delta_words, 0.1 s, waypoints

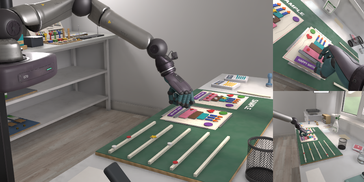R 155 428 1248, -11 99 7, 84 13 -52, 3, tips 18 34 104, 18 61 106, 7 44 70, -9 40 63, -21 39 56. Camera 1216, 0 28 96, 100 1 0

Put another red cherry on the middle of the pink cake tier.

R left 70 near 90 tipleft 1 open 7t499494502i499504502m500500504r500500502l500500503
